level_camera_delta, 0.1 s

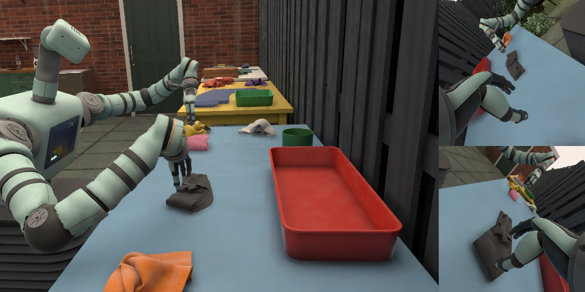R -112 344 857, 3 98 17, 17 -17 97, 58, tips 13 4 105, 18 74 106, 3 75 106. L -119 273 1270, 0 100 0, -16 0 99, 50, tips 13 -8 105, 18 -71 105, 3 -71 105. Base. Camera 425, -1 29 96, 100 4 0

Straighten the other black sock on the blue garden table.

R496510491508510498481t500511500i500490500m500489500 L500500500500500500499t500500500i500500500m500500500 B500500500
